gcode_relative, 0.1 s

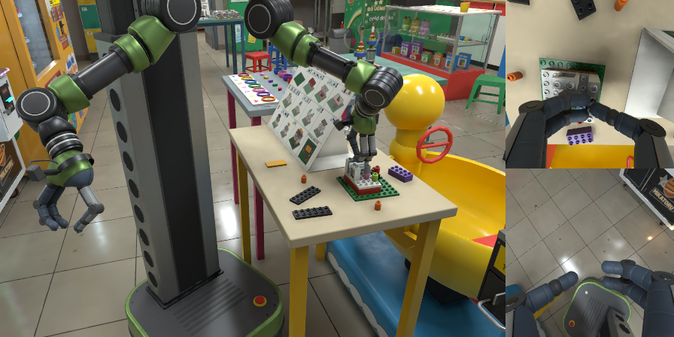R 189 -381 120, 24 -34 -91, -86 -51 -4, 30, tips 0 -24 130, 12 23 131, -12 23 131. L 353 342 74, -2 2 -100, -87 50 3, 0, tips 0 9 129, 12 -8 131, -12 -8 131. Base. Camera 861 -494 542, -67 58 -46, 67 74 -3

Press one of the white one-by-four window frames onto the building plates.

T1 G91 G1 X0.0 Y0.0 Z0.0 A0.0 B0.0 C0.0 S30.1
T2 G91 G1 X0.5 Y-0.2 Z-2.8
